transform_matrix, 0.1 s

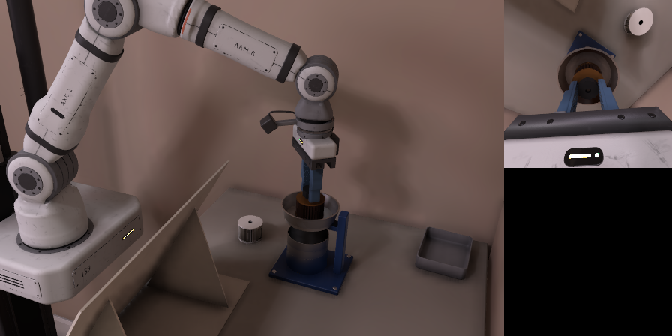R 616 119 1022, 0 0 -100, -59 80 0, 32. Base. Camera 846 -726 1499, -35 83 -44, 92 39 1
matrix: -0.804 -0.594 0.001 0.616 -0.594 0.804 0.005 0.119 -0.004 0.003 -1.000 1.022; gripper: 0.032
base: 0.000 0.000 0.000

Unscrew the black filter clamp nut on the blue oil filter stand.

matrix: -0.408 -0.913 0.005 0.618 -0.913 0.408 0.010 0.120 -0.011 -0.001 -1.000 1.024; gripper: 0.000
